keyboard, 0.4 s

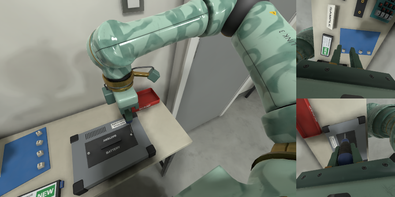R -67 309 227, 0 100 0, 44 0 -90, 29. L -478 336 71, 0 100 1, -45 -1 89, 24. Base. Camera 505, 0 73 68, 100 0 0

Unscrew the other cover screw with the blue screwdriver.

R> f1 s3 q49 x29
